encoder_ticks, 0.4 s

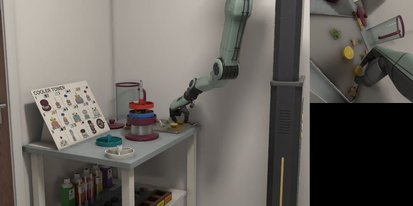R joints 51 12 64 24 -35 -75, 482 -438 28, 0 -47 -88, 100 0 0, 21, tips 20 27 149, 20 82 150, 8 52 88, -14 48 79. Torso joints 832. Camera -238 1842 548, 35 -92 -17, -93 -36 -1
2631,2188,2774,2322,1649,1191,21,20,27,149,20,82,150,8,52,88,-14,48,79,832

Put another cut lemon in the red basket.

2608,2136,2919,2254,1572,1282,6,20,33,148,21,76,149,8,52,82,-14,48,74,832
